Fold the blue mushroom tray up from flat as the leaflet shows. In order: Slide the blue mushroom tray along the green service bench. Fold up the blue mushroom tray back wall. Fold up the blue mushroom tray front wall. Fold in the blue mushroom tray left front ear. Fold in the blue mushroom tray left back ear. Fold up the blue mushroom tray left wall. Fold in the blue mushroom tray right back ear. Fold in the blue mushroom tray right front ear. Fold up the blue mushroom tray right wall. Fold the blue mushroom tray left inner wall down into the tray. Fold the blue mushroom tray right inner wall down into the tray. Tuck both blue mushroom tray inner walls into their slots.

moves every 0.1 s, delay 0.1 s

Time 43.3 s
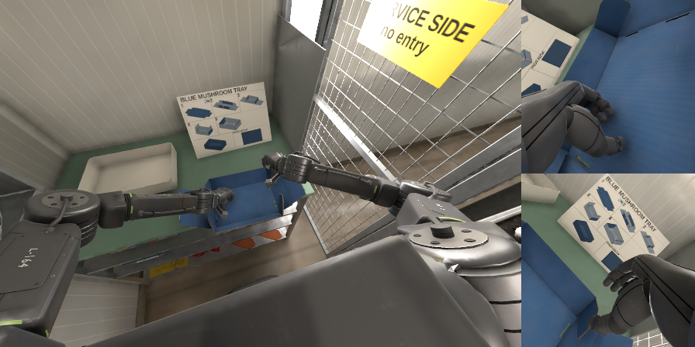C554 R502634351492599515455483588044t513511604i518567605m503569605r489568602l477571592e588596298 L465670333500600499457499410031t513482605i518439605m503439605r489439602l477437592e408578279

R444527533494497497500 Lm500498500
R456530530495498497500
R464534528495499498500
R469541521496500498500
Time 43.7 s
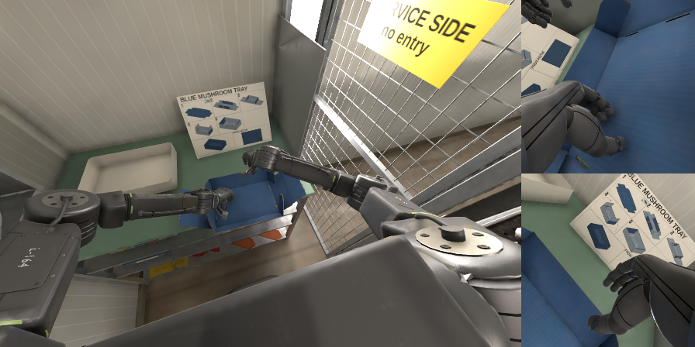C554 R488641360495599509452490587044t513511604i518567605m503569605r489568602l477571592e573600304 L465670333500600499457499410031t513482605i518439605m503438605r489439602l477437592e408578279

R471550514
R476556506500500500500e463513495 Li501504500
R483559501503500501500e470515490 Lm501500501
R489547498 Li501505500
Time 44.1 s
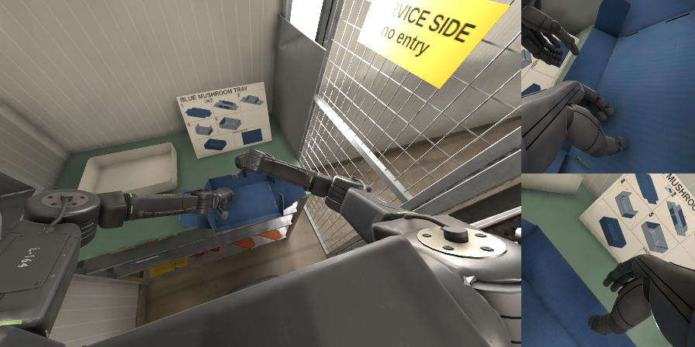C554 R479658364496600506452493587044t513511604i518567605m503569605r489568602l477571592e557604305 L466670333500600499457499410032t513482605i518439605m503438605r489439602l477437592e408578279

R493530496504501502500 Li500505499m500501500
R494513494504501502500
R495504491504500502500
R497502486504500502500 Lt500499500
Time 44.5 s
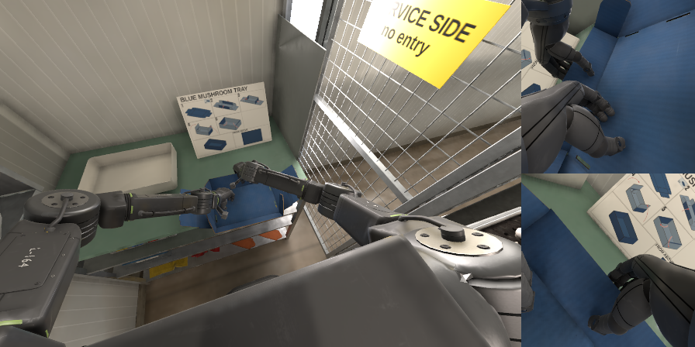C554 R476665363495599510452489587044t513511604i518567605m503569605r489568602l477571592e553607302 L465670333500600499457499410031t512483605i518439605m503438605r489439602l477437592e408578279

R501503480504500502500 Lm500501501
R504506474505500503500
R506508471507500504500 Li500506500
R506512476506500503500 Lm500502501
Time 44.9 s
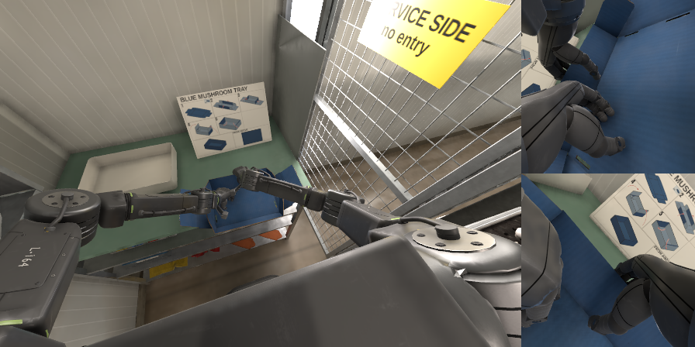C554 R477666357492598515453483586045t513511604i518569605m503569605r489568602l477571592e557610297 L465670333500600499457499410031t512483605i518439605m503439605r489439602l477437592e408578279

R504516485 Lt501499500
R502516494i499498500
hold
Ri500497500
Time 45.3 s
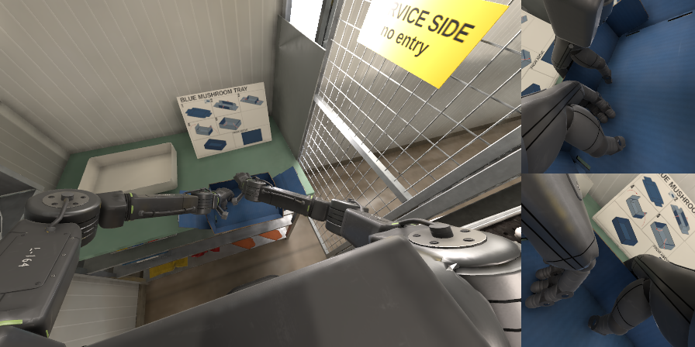C554 R477669354490598519453479586045t512511604i517570605m503569605r489568602l477571592e558613294 L465671333499600499457499410028t513482605i518443605m503440605r489439602l477437592e408578280

Li500501500
Lt499500500m500499501
Ri500497501 Li500500501
Lt500501500i500499501
Rt501499501 L498497492499499500500t500507500i500492501m500492501r500494500l500494500
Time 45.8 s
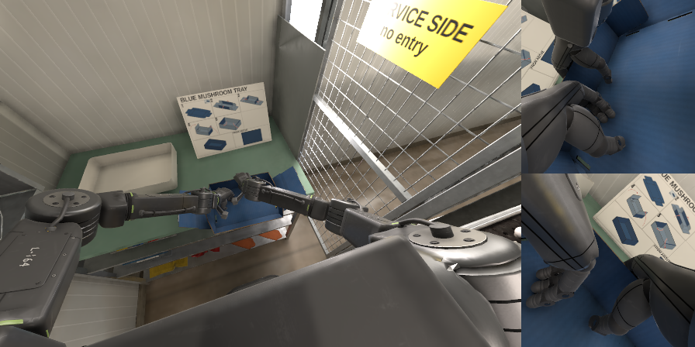C554 R477669354490598518453479586045t512511604i517569605m503569605r489568602l477571592e558613294 L465671333499600499457499410028t513482605i518443605m503440605r489439602l477437592e408578280

Ri500497500 L497481485500498500500t500512500i500484500m500484500r500489500l500489500
L497463478502496499500t500516500i500476499m500478499r500485500l500488499
R501508499 L496446474506495499500t500517500i500479499m500480499r500484500l500488497e464479480
L490436470510491494500t500518499i500484499m500484500r500485500l500488496e455481466
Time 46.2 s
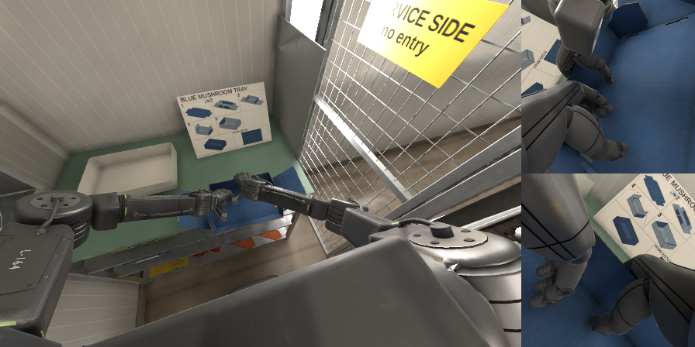C554 R477669354490598517453480586044t512511604i517567606m503569605r489568602l477571592e558612294 L465664328500600500459500409060t513495605i518423605m503422605r489426602l477425591e401575276

L482430467514488488500i500492499r500486500l500490496e446485448
Rt502498501i501500500 L469439463517486483500m500496500
L456456460519485480500l500496498
L442475456519487481500t500501500
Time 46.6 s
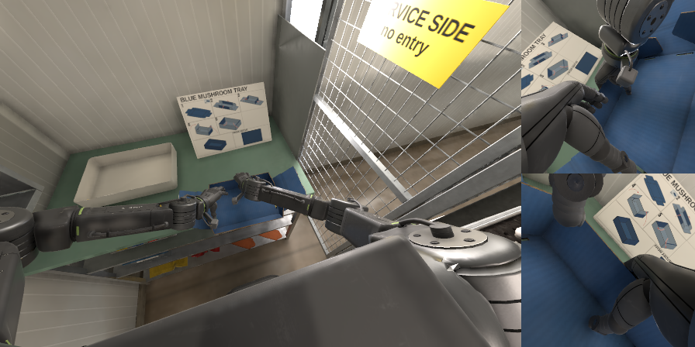C554 R477669354490598517453480586044t512511605i517567606m503569605r489568602l477571592e558612294 L461647320508599512469514406081t512510603i518411604m503410605r489410602l477414587e389572264

L431489455519488483500e464502391
Ri500500499 L426499454520489485500e476496395
L428507454522488486500
L436526456523489488500
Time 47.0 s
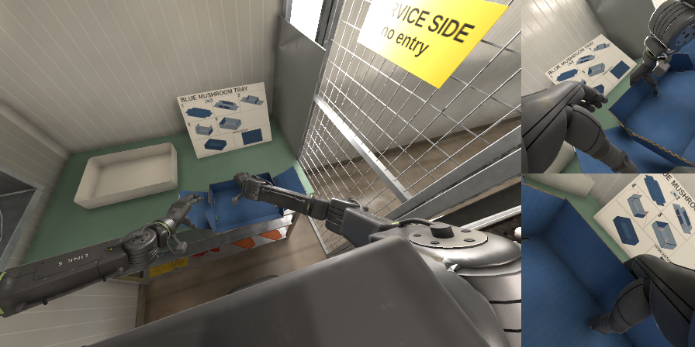C554 R477669354490598517453480586044t512511605i518567605m503569605r489568602l477571592e559612295 L440640307525589538491541409081t512511603i518411604m503410605r489409602l476412586e376573226

Rt503497500 L446548459523490489500
L459564467518494491500
Ri500500501 L472571477510498494500
Rt503496500 L490561487503501498500
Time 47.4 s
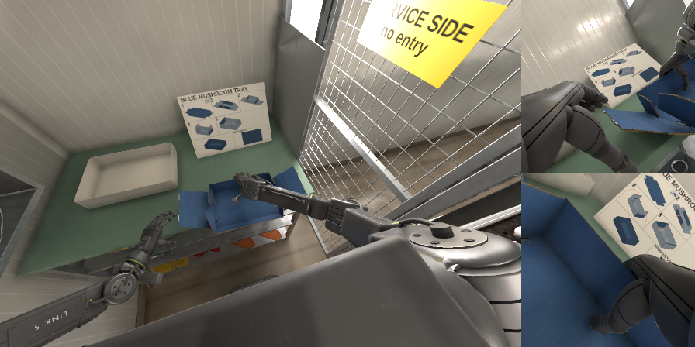C554 R477669354490598518453480586044t512512604i518568605m503569605r489568602l477571592e559612295 L424651298528576558505559420081t512511603i518411604m503410605r489409602l476412586e377578217

L508545496e516530515
Rt504497500 L523514501e508515509
Rt504497501 L532483504e500499502
L541462507
